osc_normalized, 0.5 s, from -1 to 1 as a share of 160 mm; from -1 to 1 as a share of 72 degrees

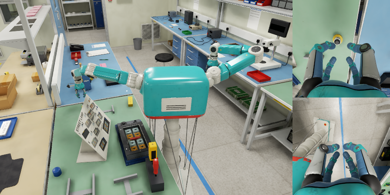R 301 -343 309, 0 0 -100, -55 -83 0, 17, tips 0 -15 123, 16 0 123, 0 15 123, -15 0 123. L 348 755 117, -1 0 -100, 47 88 -1, 44, tips 0 29 123, 28 0 123, 0 -28 123, -29 0 123. Base. Camera -1255 192 1071, 85 0 -53, -2 -100 -3

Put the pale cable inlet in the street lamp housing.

[0.004, 0.002, 0.004, 0.000, 0.000, 0.000, 0.73, 0.000, 0.000, 0.000, 0.000, 0.000, 0.000, 0.000, 0.000, 0.000, 0.000, 0.000, 0.000, -0.012, 0.003, 0.005, 0.000, 0.000, 0.000, 0.30, 0.000, 0.000, 0.000, 0.000, 0.000, 0.000, 0.000, 0.000, 0.000, 0.000, 0.000, 0.000, 0.015, -0.006, 0.018]
